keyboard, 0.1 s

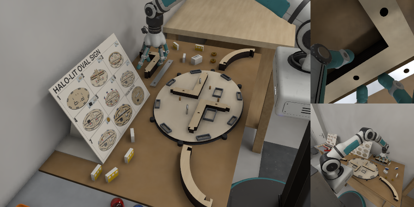R -5 748 1340, 0 100 0, 93 0 -36, 49, tips 0 -32 147, 113 -36 129, 19 26 147, -19 26 146, -113 -36 129. Base. Camera 786, 0 60 80, 100 1 0

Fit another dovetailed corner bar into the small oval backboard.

> r1 s1
